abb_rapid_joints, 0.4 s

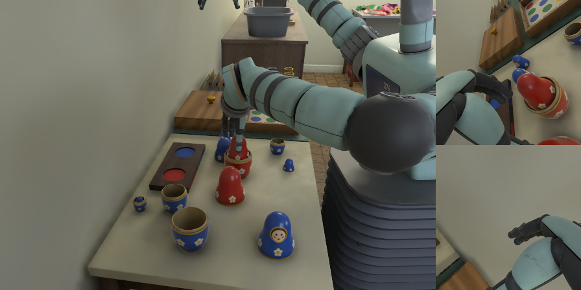R joints 137 78 -79 94 -119 110 -168, 533 -224 404, 0 0 -100, 100 0 0, 81, tips 13 -10 103, 18 89 104, 3 90 105. L joints 104 68 -79 110 124 -57 1, 503 79 140, 0 -1 -100, -26 97 -1, 66, tips 12 0 104, 20 -78 105, 5 -79 106. Torso joints 152. Base. Camera 531 755 508, 1 -87 -49, -100 -1 -1
T_ROB_R: MoveAbsJ [137.1,77.6,-78.8,94.1,-119.2,110.2,-168.1], vmax, fine, tool0;
T_ROB_R: g_MoveTo 80.6;
T_ROB_R: Set_thumb [12.6,-10.3,103.3];
T_ROB_R: Set_index [17.8,89.0,104.3];
T_ROB_R: Set_middle [3.4,89.6,105.3];
T_ROB_L: MoveAbsJ [103.7,67.8,-78.9,110.0,124.5,-56.8,1.1], vmax, fine, tool0;
T_ROB_L: g_MoveTo 65.5;
T_ROB_L: Set_thumb [12.5,-0.1,104.4];
T_ROB_L: Set_index [20.3,-77.8,105.2];
T_ROB_L: Set_middle [5.1,-78.6,105.6];
Set_torso [152.3];
Set_base [0.0,0.0,0.0];

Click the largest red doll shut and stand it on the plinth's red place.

T_ROB_R: MoveAbsJ [137.2,77.6,-78.8,94.0,-119.2,110.3,-168.2], vmax, fine, tool0;
T_ROB_L: MoveAbsJ [98.7,71.4,-78.9,109.0,126.2,-56.1,-6.9], vmax, fine, tool0;
T_ROB_L: g_MoveTo 65.8;
T_ROB_L: Set_thumb [12.5,0.0,104.4];
T_ROB_L: Set_index [20.3,-78.0,105.2];
T_ROB_L: Set_middle [5.0,-78.8,105.6];
Set_base [0.0,-0.1,0.0];
